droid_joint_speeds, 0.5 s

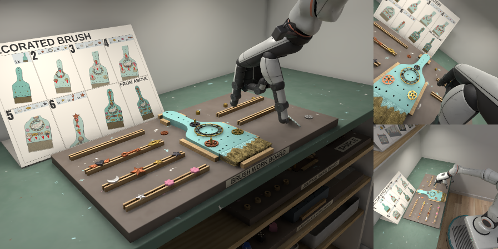R joints 63 7 110 26 46 -76, 405 -449 892, 0 0 -100, 92 -39 0, 94, tips 22 -13 176, 21 143 178, 9 62 106, -14 57 94, -31 56 85. Torso joints 369. Base. Camera 183 320 1205, 44 -80 -41, -89 -46 -4

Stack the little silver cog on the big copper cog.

[0.03, 0.01, -0.03, -0.01, 0.04, -0.03, 0.43, 0.000, 0.033, 0.003, 0.000, -0.033, 0.005, 0.000, 0.000, 0.000, 0.000, 0.000, 0.000, 0.000, 0.000, 0.000, 0.000, 0.000, 0.000, 0.000]
